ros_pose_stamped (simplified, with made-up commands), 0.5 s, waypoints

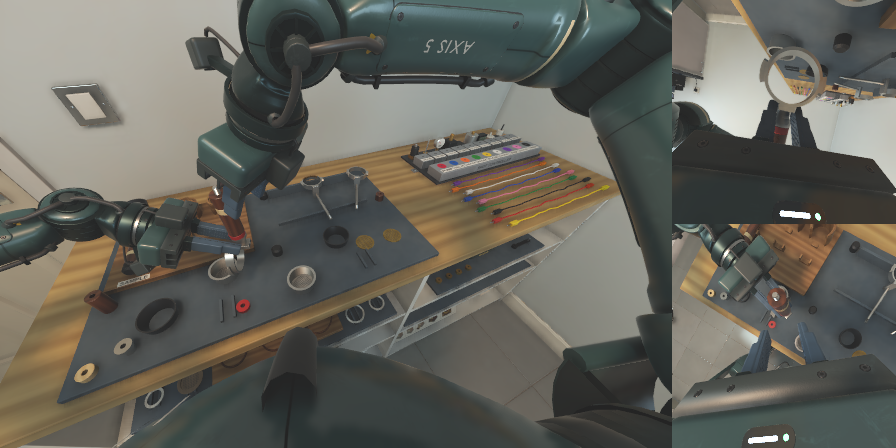R 368 75 269, 28 41 -87, 84 -53 2, 39. L 401 132 151, 0 -90 -43, 100 0 1, 20. Base. Camera 110 -12 457, 71 -10 -70, -14 -99 0
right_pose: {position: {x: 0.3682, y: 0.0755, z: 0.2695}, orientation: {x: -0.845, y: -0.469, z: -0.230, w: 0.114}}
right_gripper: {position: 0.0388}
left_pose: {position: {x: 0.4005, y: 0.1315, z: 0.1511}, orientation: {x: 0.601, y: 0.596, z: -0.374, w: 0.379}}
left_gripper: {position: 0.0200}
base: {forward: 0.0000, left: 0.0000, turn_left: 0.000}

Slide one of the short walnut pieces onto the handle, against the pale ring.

right_pose: {position: {x: 0.3630, y: 0.0671, z: 0.2695}, orientation: {x: -0.845, y: -0.469, z: -0.228, w: 0.114}}
left_pose: {position: {x: 0.4005, y: 0.1317, z: 0.1516}, orientation: {x: 0.600, y: 0.596, z: -0.374, w: 0.380}}
left_gripper: {position: 0.0000}
base: {forward: 0.0000, left: 0.0001, turn_left: 0.000}
